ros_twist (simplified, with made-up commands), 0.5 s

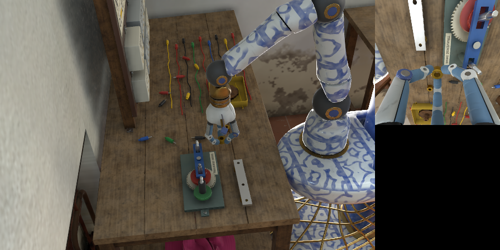R 404 -15 97, 0 0 -100, 80 -60 0, 19, tips 0 -18 146, 15 8 146, -16 9 146. Base. Camera 605 931 1037, -8 -74 -67, -98 18 -8

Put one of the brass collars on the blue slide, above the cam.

twist: {linear: {x: 0.146, y: 0.150, z: 0.057}, angular: {x: 0.00, y: 0.00, z: 0.00}}
gripper: {position: 0.004}
thumb: {thumb_x: 0.000, thumb_y: 0.000, thumb_z: 0.000}
index: {index_x: 0.000, index_y: 0.000, index_z: 0.000}
middle: {middle_x: 0.000, middle_y: 0.000, middle_z: 0.000}
cmd_vel: {linear: {x: 0.000, y: 0.000}, angular: {z: 0.000}}
